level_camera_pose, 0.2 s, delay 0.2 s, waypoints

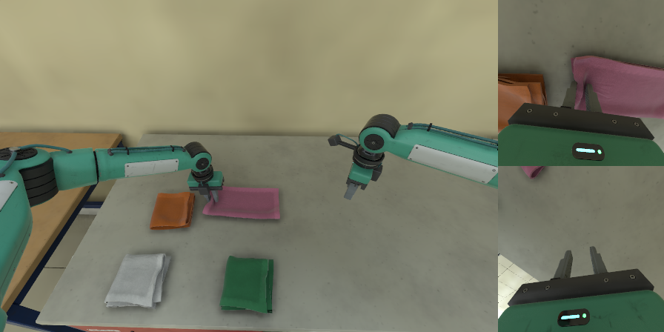R 300 523 406, 1 100 -1, 49 1 87, 35. L -134 665 479, 11 99 -1, 99 -11 -6, 18. Base. Head 0 46. Camera 1482, 0 72 69, 100 0 0
R575631352501600499549501587035 L467666370511599499599489494018 B500500500 E500500

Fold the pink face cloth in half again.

L468667370511599499599489493009
